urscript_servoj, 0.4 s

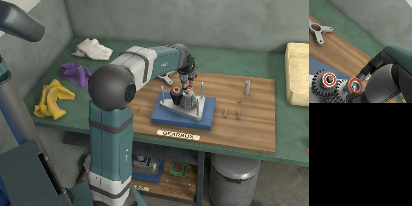R joints -29 7 110 25 0, 515 269 156, 1 1 -100, 88 48 1, 19, tips 15 23 125, 15 68 125, 6 45 64. Torso joints 479. Base. Camera -69 -478 930, 37 64 -67, 83 -55 -7
servoj([-0.5051, 0.1273, 1.9252, 0.4309, 0.0047])
rq_move(205)
set_thumb([0.015, 0.023, 0.125])
set_index([0.015, 0.068, 0.125])
set_middle([0.006, 0.045, 0.064])
set_torso([0.479])
set_base([0.000, 0.000, 0.0000])

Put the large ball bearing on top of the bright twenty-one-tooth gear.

servoj([-0.5050, 0.1479, 1.9372, 0.3996, 0.0047])
rq_move(246)
set_thumb([0.016, 0.029, 0.123])
set_index([0.016, 0.062, 0.124])
set_base([0.000, 0.000, -0.0003])
